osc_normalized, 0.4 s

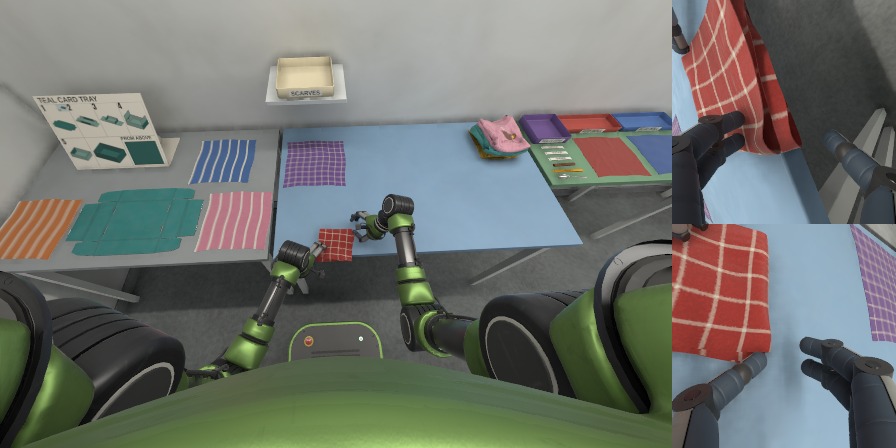R 529 -98 789, 47 51 -72, 84 -1 54, 30, tips 0 -25 145, 12 23 146, -12 23 146. L 423 54 746, 53 -38 -76, -62 44 -65, 72, tips 0 45 146, 12 -44 146, -12 -44 147. Base. Camera 96 -3 1608, 48 -2 -88, -4 -100 0

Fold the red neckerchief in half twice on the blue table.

[0.015, 0.000, 0.015, 0.000, 0.000, 0.000, 0.48, 0.000, 0.006, 0.001, 0.000, 0.000, 0.000, 0.000, 0.000, 0.000, 0.000, 0.000, 0.000, 0.000, 0.000, 0.000, -0.10, 0.000, 0.000, 0.000, 0.000, 0.000, 0.000, 0.000, 0.000, 0.000, 0.000, 0.000, 0.000]
